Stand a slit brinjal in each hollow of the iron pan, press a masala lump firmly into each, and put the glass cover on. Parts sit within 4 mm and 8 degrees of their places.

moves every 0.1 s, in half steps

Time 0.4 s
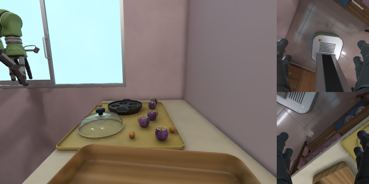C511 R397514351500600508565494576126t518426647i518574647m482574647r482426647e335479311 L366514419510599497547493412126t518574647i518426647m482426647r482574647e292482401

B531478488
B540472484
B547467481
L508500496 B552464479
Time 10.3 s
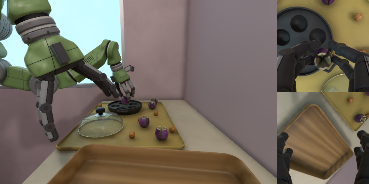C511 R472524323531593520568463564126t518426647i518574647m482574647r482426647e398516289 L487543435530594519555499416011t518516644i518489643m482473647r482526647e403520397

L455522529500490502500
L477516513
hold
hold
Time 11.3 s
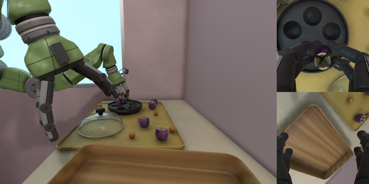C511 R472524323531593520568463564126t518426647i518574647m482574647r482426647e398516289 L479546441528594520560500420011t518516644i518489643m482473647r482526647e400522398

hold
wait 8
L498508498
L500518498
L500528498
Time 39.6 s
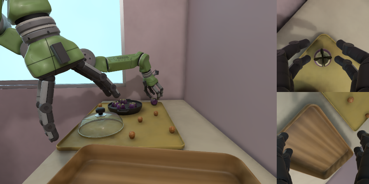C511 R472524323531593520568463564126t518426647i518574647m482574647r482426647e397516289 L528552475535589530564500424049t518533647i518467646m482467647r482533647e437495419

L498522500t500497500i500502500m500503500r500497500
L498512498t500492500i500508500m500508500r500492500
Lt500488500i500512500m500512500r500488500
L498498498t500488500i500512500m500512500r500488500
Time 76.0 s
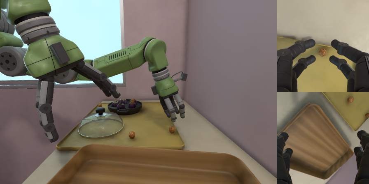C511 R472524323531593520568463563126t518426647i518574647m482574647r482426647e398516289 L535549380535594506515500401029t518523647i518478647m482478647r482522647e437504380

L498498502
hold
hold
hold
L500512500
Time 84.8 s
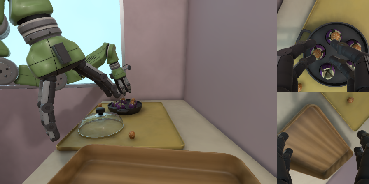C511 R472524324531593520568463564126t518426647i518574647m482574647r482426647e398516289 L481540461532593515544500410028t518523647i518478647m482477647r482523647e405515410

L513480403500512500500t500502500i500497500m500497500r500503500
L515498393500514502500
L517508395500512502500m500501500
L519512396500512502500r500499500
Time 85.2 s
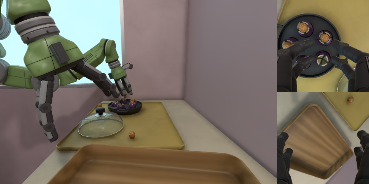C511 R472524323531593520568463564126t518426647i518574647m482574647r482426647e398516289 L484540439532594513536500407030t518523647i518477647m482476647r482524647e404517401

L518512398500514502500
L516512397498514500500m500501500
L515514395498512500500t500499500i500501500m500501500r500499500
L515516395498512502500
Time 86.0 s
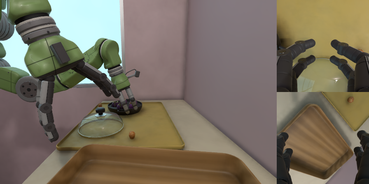C511 R472524323531593520568463564126t518426647i518574647m482574647r482426647e398516289 L492547395533594507518501402029t518522647i518478647m482477647r482523647e402521386

L516512397498514500500
L515508401498514502500
L512506408498512502500
L509504428498508500500
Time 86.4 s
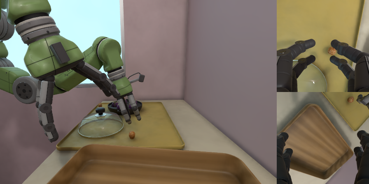C511 R472524323531593520568463563126t518426647i518574647m482574647r482426647e398516289 L495549375532595503509500400029t518522647i518478647m482477647r482523647e405521380

L506502452498506500500
L503498476
hold
hold
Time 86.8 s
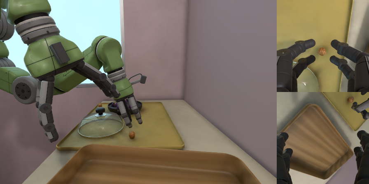C511 R472524323531593520568463563126t518426647i518574647m482574647r482426647e398516289 L496549370532595502507500400029t518522647i518478647m482477647r482523647e406521378

hold
hold
hold
L498500502
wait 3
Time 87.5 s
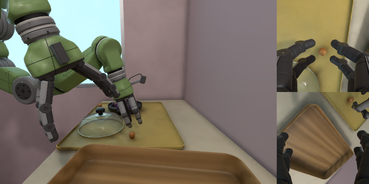C511 R472524323531593520568463563126t518426647i518574647m482574647r482426647e398516289 L496549370532595502507500400029t518522647i518478647m482477647r482523647e406521378

L502512500
L506526501
L506536501
L504536501
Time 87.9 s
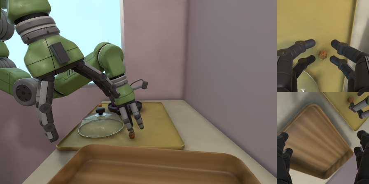C511 R472524323531593520568463563126t518426647i518574647m482574647r482426647e398516289 L498555370532595502507500400029t518522647i518478647m482477647r482523647e406523378

L502532502
L500524500t500497500i500503500m500504500r500497500
L498512500t500495500i500505500m500506500r500492500
L498504500t500495500i500505500m500506500r500493500
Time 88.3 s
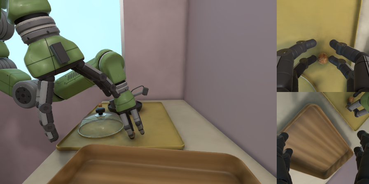C511 R472524323531593520568463563126t518426647i518574647m482574647r482426647e398516289 L498559370532595502507500400022t518519647i518481647m482481647r482519647e405525379

L498500500t500495500i500505500m500506500r500495500
Lt500495500i500505500m500501500r500499500
Lt500499500i500501500m500503499r500497499
Lt500498499i500505498m500508497r500492498
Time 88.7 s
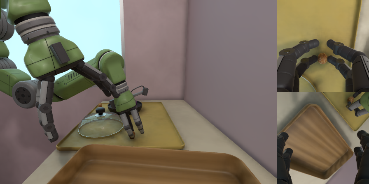C511 R472524323531593520568463563126t518426647i518574647m482574647r482426647e398516289 L498559370532595502507500400014t518515647i518485647m482482647r482517647e405525379

Lt500495497i500509496m500513495r500487495
Lt500493496i500511495m500515494r500485494
Lt500495498
Lr500487495
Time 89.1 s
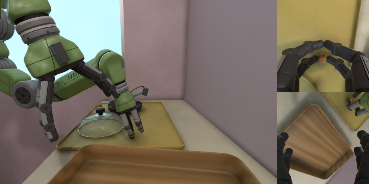C511 R472524323531593520568463563126t518426647i518574647m482574647r482426647e398516289 L498559370532595502507500400000t518509644i518494642m482483646r482516646e405525379

Li500501500
Li500501500
L498492502
L497474503
L492456517
L486444546502496500500
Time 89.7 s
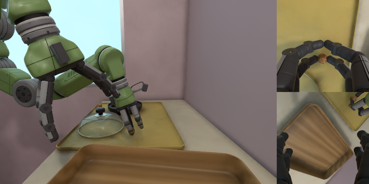C511 R472524323531593520568463563126t518426647i518574647m482574647r482426647e398516289 L498555372533595502507500400000t518509644i518494643m482483646r482516646e406523379

L480442573502492500500
L474450593500490500500
L472460602500490500500
L471468606500490500500
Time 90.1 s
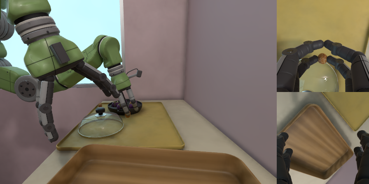C511 R472524323531593520568463563126t518426647i518574647m482574647r482426647e398516289 L493544390533594504513500401000t518509644i518494643m482483646r482516646e404520384

L472474609502490500500
L470480608502488500500
L471486606502488500500
L470490608500488500500
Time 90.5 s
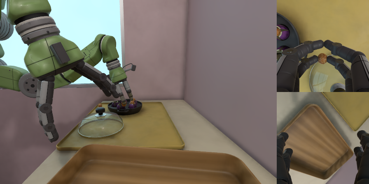C511 R472524323531593520568463563126t518426647i518574647m482574647r482426647e398516289 L487540413532594507521500402000t518509644i518494643m482483646r482516646e401518391

L470496608500490500500
L471504604502490500500
L475512589502490500500
L482518566502492500500
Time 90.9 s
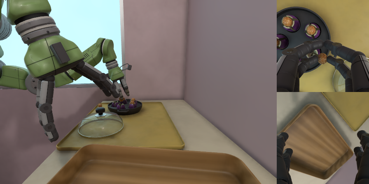C511 R472524323531593520568463564126t518426647i518574647m482574647r482426647e398516289 L481541434532594509528499404000t518509644i518494643m482484646r482516646e401518398

L489516541
L494508519502498500500
L497500503
hold
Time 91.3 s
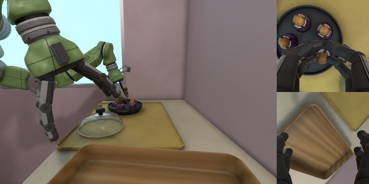C511 R472524323531593520568463564126t518426647i518574647m482574647r482426647e398516289 L480543440531594510530500405000t518509644i518494643m482484646r482516646e400518400

hold
hold
hold
L499498496
hold
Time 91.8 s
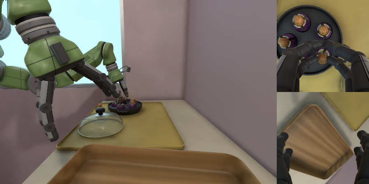C511 R472524323531593520568463564126t518426647i518574647m482574647r482426647e398516289 L480543440531594510530500405000t518509644i518494643m482484646r482516646e400519400

hold
hold
L498508500
L500518500
L500522498
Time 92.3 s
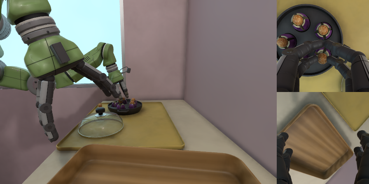C511 R472524323531593520568463564126t518426647i518574647m482574647r482426647e398516289 L480545440531594510530500405000t518509644i518494643m482484646r482516646e400519400

L500522498
L498518498t500502501i500498501m500510497r500491497
L498512500t500507502i500491503m500503499r500498499
L498506500t500510503i500487504m500498500r500503500
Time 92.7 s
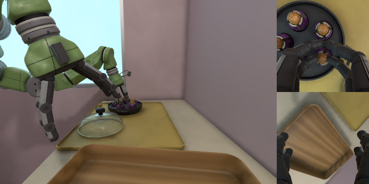C511 R472524323531593520568463564126t518426647i518574647m482574647r482426647e398516289 L480549440531594510530500405003t518511645i518492644m482484646r482515646e399521399

Lm500496500r500504500
L498498500t500505501r500504500
L498492500i500497500m500497500
L496482499m500499500
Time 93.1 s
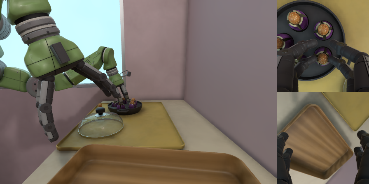C511 R472524323531593520568463564126t518426647i518574647m482574647r482426647e398516289 L480549440531594510530500405022t518519647i518481647m482480646r482520646e399521399

L497480497t500497500i500503500m500503500r500498500
L496480499t500495500i500505500m500505500r500496500
L498484498t500495500
L498490500t500495500i500505500m500505500r500496500
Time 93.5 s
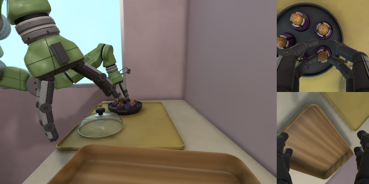C511 R472524323531593520568463564126t518426647i518574647m482574647r482426647e398516289 L480545440531594510530500405014t518515647i518485646m482484646r482517646e400520399

Lt500495500i500505500m500505500r500496500
Lt500495500i500505500m500505500r500496500
Lt500495500i500505500m500505500r500496500
Lt500495500i500505500m500505500r500496500
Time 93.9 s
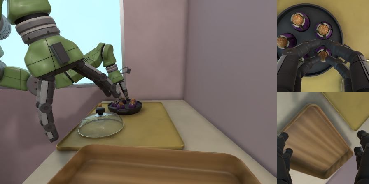C511 R472524323531593520568463564126t518426647i518574647m482574647r482426647e398516289 L480545440531594510530500405003t518509647i518490647m482489647r482513646e400519400

Lt500495500i500505500m500505500r500496500
L498504498i500504500m500505500r500496500
L498510498m500504500r500496501
L498516500r500496500
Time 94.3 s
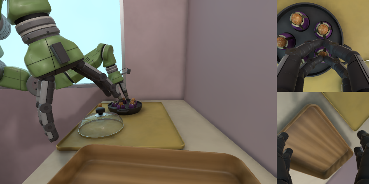C511 R472524323531593520568463564126t518426647i518574647m482574647r482426647e398516289 L480546440531594510530500405000t518506647i518493648m482494647r482509647e400520399

L498520500r500499500
L498528498t500494498i500508497m500505498r500495498
L500534498498500502500
L500534498r500494498
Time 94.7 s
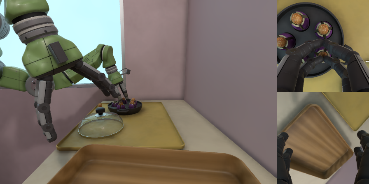C511 R471524323532593520568463563126t518426647i518574647m482574647r482426647e398516289 L480546440532594511530501405000t518505647i518493648m482494646r482509646e400520399

hold
hold
L498514500t500498498i500505497m500504499r500496499
L496494501498498502500t500506499i500496499m500496501r500503500
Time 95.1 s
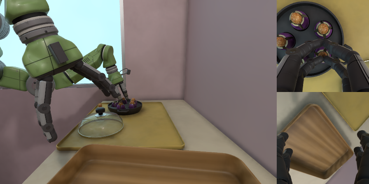C511 R472524323532593520568463563126t518426647i518574647m482574647r482426647e398516289 L480547439531595510530500405000t518506647i518493647m482494646r482509646e400520400

L476476515500490500500t500515499i500487499m500487501r500511500
L452462533500480498500t500517500i500484500m500484501r500514501
L426476547500472498500t500512500
L414500557500466500500m500493500r500506500
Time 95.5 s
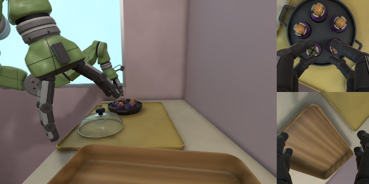C511 R472524323531593520568463564126t518426647i518574647m482574647r482426647e398516289 L469542447529595514545500411028t518523647i518479647m482480647r482521647e396519400

L409516562500462502500t500501500i500498500
L410518564500462502500
L415518563500464502500
L420516558500466502500
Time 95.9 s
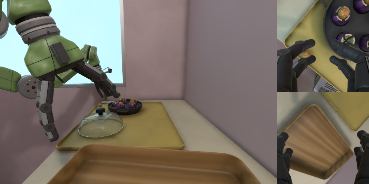C511 R472524323531593520568463564126t518426647i518574647m482574647r482426647e398516289 L450546461524595521567499426030t518523647i518478647m482478647r482522646e388522400

L433510543500472502500
L453504529500480502500
L476500515502490500500
L491500504502496500500
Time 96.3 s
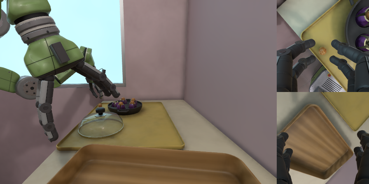C511 R472524323531593520568463564126t518426647i518574647m482574647r482426647e398516289 L442547467521595523576499435030t518523647i518478647m482478647r482522646e385523400

hold
hold
L502514500
L503530503
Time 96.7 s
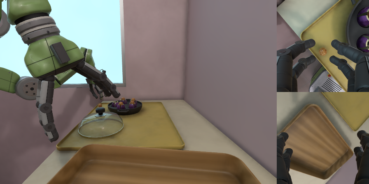C511 R472524323531593520568463564126t518426647i518574647m482574647r482426647e398516289 L442549467521595524576500435030t518523647i518478647m482478647r482522646e385524400

L503542505
L503544505500500500500
L502536502
L500526500t500497500i500503500m500503500r500498500
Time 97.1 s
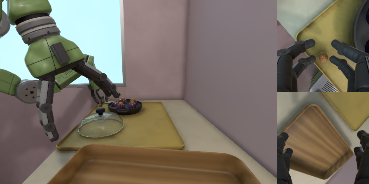C511 R472524324531593520568463564126t518426647i518574647m482574647r482426647e398516289 L443558468520595523576500435029t518523647i518478647m482478647r482522646e384527399

L498514498t500491500i500505500m500505500r500492500
L498506498t500495500i500505500r500490500
Lt500495500i500505500m500505500r500495500
Lt500496500i500505500m500501500r500501500
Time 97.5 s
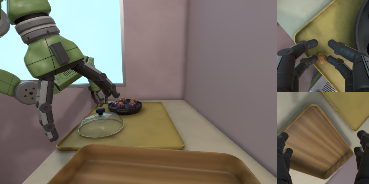C511 R472524323531593520568463564126t518426647i518574647m482574647r482426647e398516289 L443559468520595524576500435018t518516647i518483647m482481647r482516647e384528399

Lt500498499i500502499m500502499r500497499
Lt500496498i500506497m500507497r500491497
Lt500494497i500510496m500512496r500486495
Lt500493497i500510496m500514495r500485494
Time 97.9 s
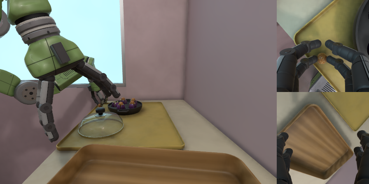C511 R472524323531593520568463564126t518426647i518574647m482574647r482426647e398516289 L443559468520595524576500435006t518511645i518489644m482482646r482515646e384528399

Lt500496498
Lt500499500i500501499m500511496r500489496
L498494500t500503501i500497501m500508497r500492497
L498478498
L508460493500504500500
